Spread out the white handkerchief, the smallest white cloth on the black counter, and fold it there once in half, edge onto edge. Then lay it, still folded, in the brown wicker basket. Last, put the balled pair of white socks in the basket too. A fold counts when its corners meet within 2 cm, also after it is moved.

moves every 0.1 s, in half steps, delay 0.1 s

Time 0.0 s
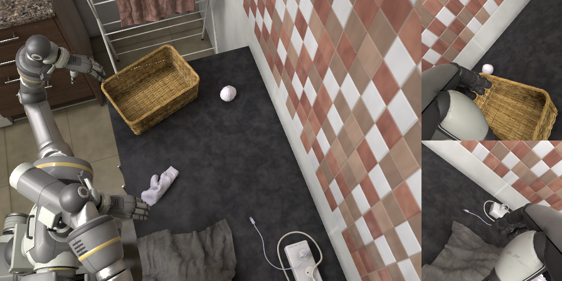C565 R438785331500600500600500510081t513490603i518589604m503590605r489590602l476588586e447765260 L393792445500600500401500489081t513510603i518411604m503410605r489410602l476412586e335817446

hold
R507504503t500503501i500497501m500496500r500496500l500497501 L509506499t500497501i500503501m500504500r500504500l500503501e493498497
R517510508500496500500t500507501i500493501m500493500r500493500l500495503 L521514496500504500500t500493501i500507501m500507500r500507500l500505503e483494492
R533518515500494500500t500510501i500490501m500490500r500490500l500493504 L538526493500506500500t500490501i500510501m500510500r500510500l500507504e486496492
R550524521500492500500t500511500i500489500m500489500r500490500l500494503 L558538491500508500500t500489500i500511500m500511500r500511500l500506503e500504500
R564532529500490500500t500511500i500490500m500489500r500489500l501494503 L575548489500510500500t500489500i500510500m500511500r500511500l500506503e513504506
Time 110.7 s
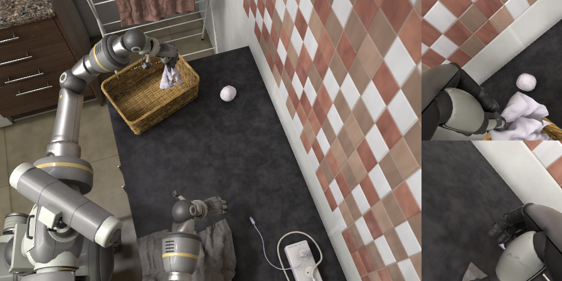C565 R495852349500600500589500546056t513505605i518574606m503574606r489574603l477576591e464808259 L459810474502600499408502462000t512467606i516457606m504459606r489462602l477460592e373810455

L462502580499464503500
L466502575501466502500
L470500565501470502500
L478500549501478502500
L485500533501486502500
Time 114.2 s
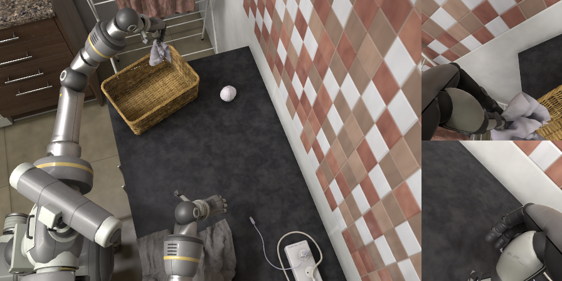C565 R496846351494599511588500547035t513515605i518563606m503562606r489563603l477564592e464808257 L451801493500600500427500431000t512467606i515457606m504459606r489462602l477460592e375805454

R510462520528500516500t500503500i500496500r500497499l500496500 L551486410500510500500
R508462521528500516500t500502499i500497499m500498499r500499500 L551492408500510500500
R507462519528500516500t501509498i500494499m500498499 L552492405500510500500
R509462518528500516500t500502500i500499500m500499500 L552494405500510500500
R508466521528498516500t500503500i500498500m500498500 L549494404499512498500
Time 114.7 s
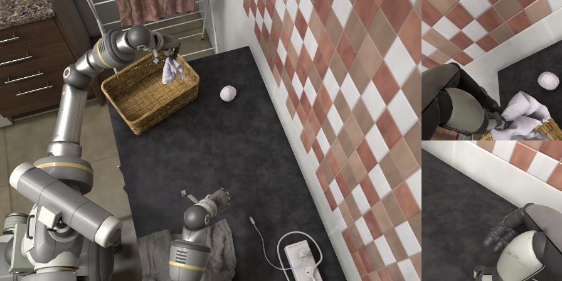C565 R498836357480591536588500547021t513523604i518555605m503558605r489558602l477560592e464811255 L465797468500600500421500439000t512467606i515457606m504459606r489462602l477460592e381799453

R507470524528498516500t500497501i500503500m500500501 L546496404499512498500e534480491
R507470526528500516500i500502500 L544496403500510500500e537474487
R506474529531500516500t500498500m500501500 L542498399500510500500e536472485
R505476532532498518500 L536498398500510500500
R507480534532498518500 L532500399498510501500
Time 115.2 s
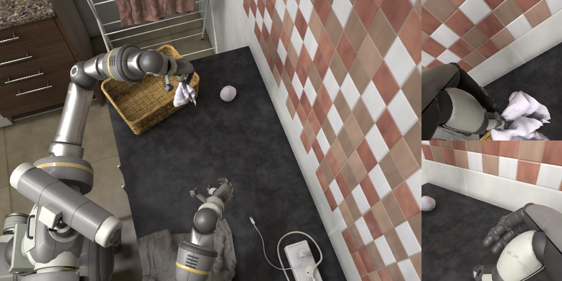C565 R499827365467574559588501548024t513521604i518557605m503557606r489558602l477560592e464817257 L477796442500600501415500447000t512467606i515457606m504459606r489462602l477460592e389792450

R506482536532500518500 L530502400498510501500
R504484537532500518500 L529502398500510500500
R505484535531500516500 L526500397500510500500
R504484533530500514500 L526500402499510498500e545472470
R504486530527500514500 L523502415499510498500e538480474
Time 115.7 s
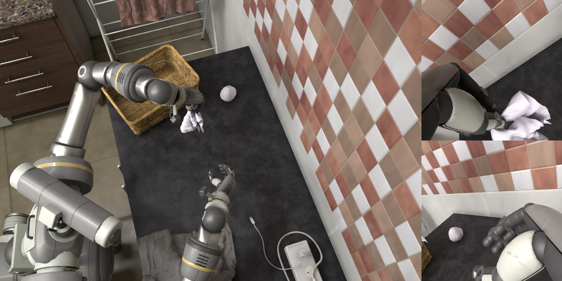C565 R501821375457548576587500549024t513521604i518557605m503558605r489558602l477560592e465826263 L484796414500600500411500455000t512467606i515457606m504459606r489462602l477460592e399783443

R504490526522500512500 L519502432500508500500e536484475
R503494517515500509500 L512500450
R502494511510500505500 L508500467500502500500
R500498507506500501500 L504500483
R500500504503500501500 L502502496498502501500
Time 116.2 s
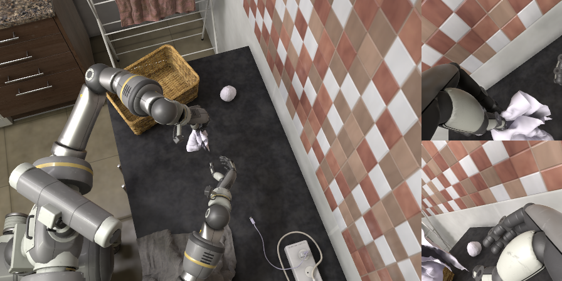C565 R501818380453531583587500549024t513521604i518557605m503558605r489558602l477560592e464832268 L488797399500600501409500459000t512467606i515457606m504459606r489462602l477460592e408778437

R500500500
hold
hold
hold
hold
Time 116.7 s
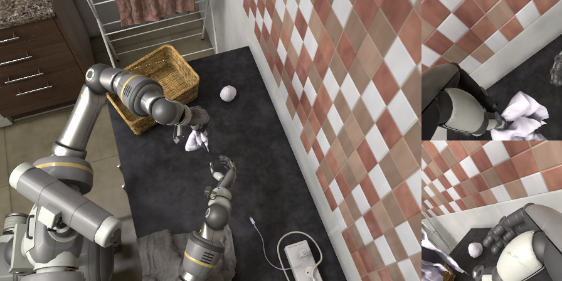C565 R501818380453531583587500549024t513521604i518557605m503558605r489558602l477560592e464833268 L488797399500600500408500460000t512467606i515457606m504459606r489462602l477460592e408778437

hold
hold
hold
hold
hold
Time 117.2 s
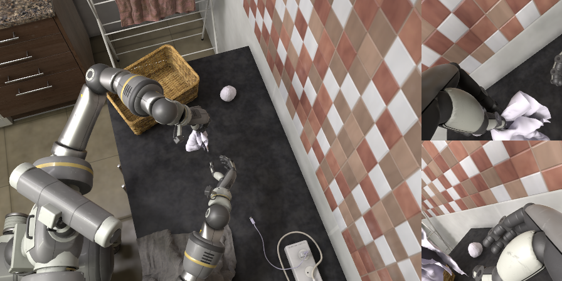C565 R501818380453531583587500549024t513521604i518557605m503558605r489558602l477560592e464833268 L488797399500600500408500460000t512467606i515457606m504459606r489462602l477460592e408778437

hold
hold
hold
R492510510504500502500
R485518521510500505500
R478526532514500508500
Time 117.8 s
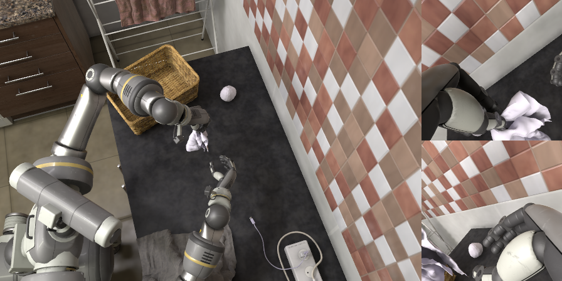C565 R501819381453530583587500549024t513521604i518557605m503558605r489558602l477560592e464833268 L488797399500600500408500460000t512467606i515457606m504459606r489462602l477460592e408778437

R475526536514500508500
R477520535509500506500
R480512533
R483508529
R487504524e503492512
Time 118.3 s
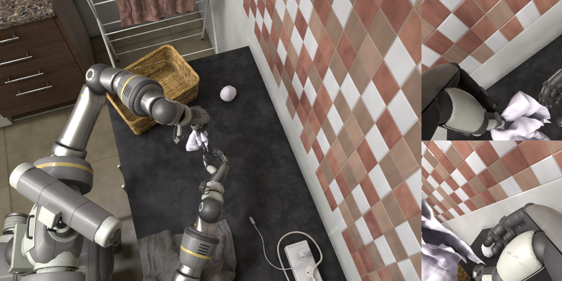C565 R495824389452519585587500549024t513521604i518557605m503558605r489558602l477560592e463840273 L488797399500600500408500460000t512467606i515457606m504459606r489462602l477460592e408778437

R492502514e504492507
Re501498502
hold
hold
hold
